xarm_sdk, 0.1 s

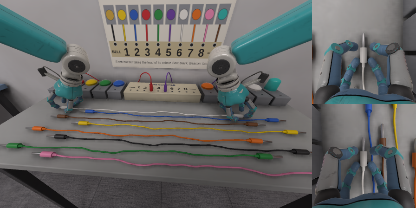R 474 -297 19, -6 -55 -83, -64 66 -39, 30, tips 0 -24 123, 23 0 123, 0 20 121, -22 0 122. L 526 363 18, 4 56 -83, 75 53 40, 31, tips 0 24 123, 24 0 123, 0 -21 122, -20 0 122. Base. Head 0 35. Camera 163 0 278, 82 0 -57, 0 -100 0
right.set_servo_cartesian([473.6, -297.1, 18.9, -154.9, -23.1, -146.1])
right.set_gripper_position(203)
right.move_thumb(0.0, -23.8, 123.2)
right.move_index(23.3, 0.0, 122.7)
right.move_middle(0.0, 19.8, 121.4)
right.move_ring(-21.5, 0.0, 122.1)
left.set_servo_cartesian([526.0, 362.8, 18.0, 154.3, -23.5, 136.3])
left.set_gripper_position(210)
left.move_thumb(0.0, 23.9, 123.1)
left.move_index(23.7, 0.0, 122.8)
left.move_middle(0.0, -20.7, 121.5)
left.move_ring(-20.4, 0.0, 121.6)
base.move(0.0, 0.0, 0.0)
head.move(0.1, 34.9)

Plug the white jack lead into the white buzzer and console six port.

right.set_servo_cartesian([474.5, -299.3, 13.5, -154.6, -23.2, -146.3])
right.set_gripper_position(257)
right.move_thumb(0.0, -24.0, 123.3)
right.move_index(23.6, 0.0, 122.8)
right.move_middle(0.0, 26.9, 125.3)
right.move_ring(-25.6, 0.0, 124.2)
left.set_servo_cartesian([526.5, 363.8, 13.6, 154.5, -23.4, 136.2])
left.set_gripper_position(248)
left.move_thumb(0.0, 24.3, 122.9)
left.move_index(23.5, 0.0, 122.7)
left.move_middle(0.0, -26.7, 124.5)
left.move_ring(-27.4, 0.0, 124.6)
